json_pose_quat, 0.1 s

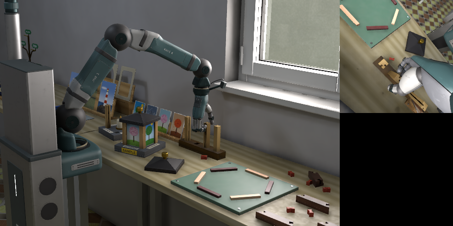R 585 -171 119, 59 8 -80, -79 -10 -60, 28, tips 15 28 125, 23 70 97, 5 72 103. Base. Camera -761 -1630 710, 60 76 -26, 79 -62 1
{"arm": {"position": [0.585, -0.171, 0.119], "rotation": [0.237, -0.711, 0.628, -0.208], "gripper": 0.028, "thumb": [0.015, 0.028, 0.125], "index": [0.023, 0.070, 0.097], "middle": [0.005, 0.072, 0.103]}, "base": [0.000, 0.000, 0.000]}

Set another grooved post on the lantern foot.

{"arm": {"position": [0.588, -0.171, 0.110], "gripper": 0.027, "index": [0.023, 0.071, 0.097], "middle": [0.005, 0.073, 0.103]}, "base": [0.000, 0.000, 0.001]}
